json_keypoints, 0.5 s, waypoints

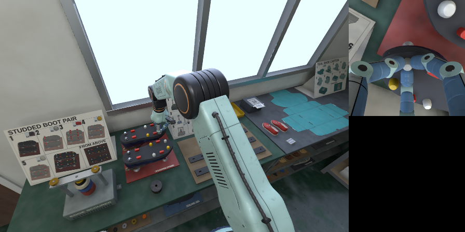R 594 57 147, 1 1 -100, 0 100 1, 8, tips 0 -12 145, 11 7 145, -10 6 145. Base. Camera 45 181 767, 69 -26 -68, -35 -94 0
{"arm": {"points": [593.0, 56.6, 266.7, 593.7, 43.0, 146.7, 593.6, 71.4, 146.8], "thumb": [0.0, -11.5, 145.0], "index": [11.3, 7.0, 145.4], "middle": [-10.1, 6.0, 145.3]}, "base": [0.0, 0.0, 0.000]}

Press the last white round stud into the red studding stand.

{"arm": {"points": [593.7, 56.9, 268.2, 593.8, 47.4, 148.1, 593.8, 67.4, 148.2], "thumb": [0.0, -6.4, 143.0], "index": [4.2, 2.7, 142.5], "middle": [-2.7, 1.7, 142.3]}}
